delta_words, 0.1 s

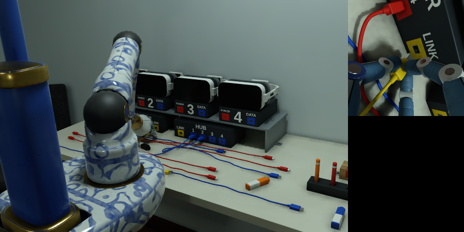R -140 580 1501, 29 52 80, 90 -43 -5, 8, tips 0 -15 146, 5 3 142, -13 8 146. Base. Camera 612, -2 33 94, 100 6 0

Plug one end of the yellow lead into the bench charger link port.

R right 1 up 1 away 9 ccw 1 close 8t500506497i500500500m507491495 B500500500
